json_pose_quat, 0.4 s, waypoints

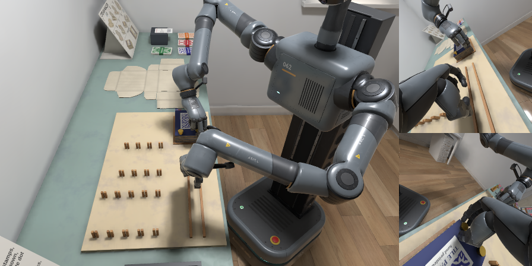R 371 -238 72, 0 0 -100, 20 98 0, 22, tips 16 28 123, 25 67 124, 6 66 124, -13 41 59. L 537 -36 79, -2 0 -100, 36 93 -1, 12, tips 17 -26 107, 26 -67 109, 6 -44 74, -13 -40 67. Base. Camera 924 459 814, -48 -59 -65, -80 60 3
{"right": {"position": [0.371, -0.238, 0.072], "rotation": [0.000, -0.101, -0.995, 0.001], "gripper": 0.022, "thumb": [0.016, 0.028, 0.123], "index": [0.025, 0.067, 0.124], "middle": [0.006, 0.066, 0.124], "ring": [-0.013, 0.041, 0.059]}, "left": {"position": [0.537, -0.036, 0.079], "rotation": [0.010, -0.183, -0.983, 0.003], "gripper": 0.012, "thumb": [0.017, -0.026, 0.107], "index": [0.026, -0.067, 0.109], "middle": [0.006, -0.044, 0.074], "ring": [-0.013, -0.040, 0.067]}, "base": [0.000, 0.000, 0.000]}

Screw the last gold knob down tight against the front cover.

{"right": {"position": [0.373, -0.238, 0.074], "rotation": [0.002, 0.262, -0.965, -0.001], "gripper": 0.024, "thumb": [0.017, 0.026, 0.123], "index": [0.025, 0.068, 0.124], "middle": [0.006, 0.067, 0.124], "ring": [-0.013, 0.041, 0.066]}, "left": {"position": [0.538, -0.036, 0.079], "index": [0.025, -0.067, 0.109], "middle": [0.006, -0.044, 0.075], "ring": [-0.013, -0.040, 0.066]}}
